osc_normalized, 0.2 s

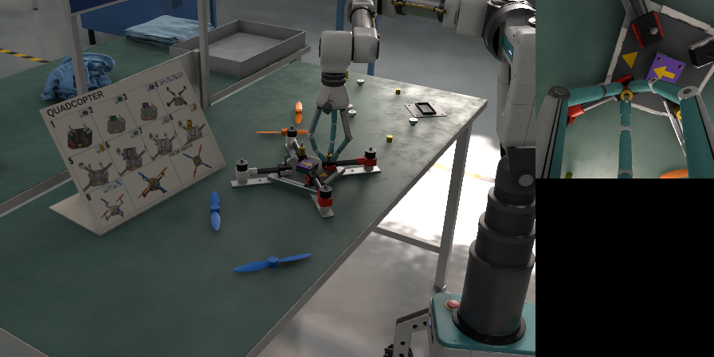R 463 -48 58, 0 0 -100, 81 -59 0, 10, tips 0 -9 199, 11 6 199, -11 8 198. Base. Camera 424 1435 817, 12 -87 -49, -99 -13 0

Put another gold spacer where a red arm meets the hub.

[0.000, 0.000, 0.000, 0.000, 0.000, 0.000, 1.00, 0.000, -0.025, 0.006, 0.052, 0.019, 0.018, -0.052, 0.020, 0.019, 0.000, 0.000, 0.000]
